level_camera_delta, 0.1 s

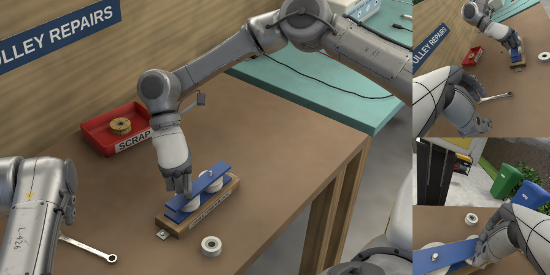R -36 787 819, 14 99 -3, 14 -5 -99, 0, tips 18 39 122, 19 62 124, 7 48 68, -11 47 60. L -251 682 609, 0 100 0, -8 0 -100, 43, tips 14 -21 134, 26 -80 135, 7 -81 135, -11 -43 71. Base. Camera 861, 0 61 79, 100 -1 0

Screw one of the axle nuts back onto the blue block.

R501502502499554501501t501507498i501492496m500500500r500499500 L500500500500500500501t500500500i500500500m500500500r500500500 B500500500
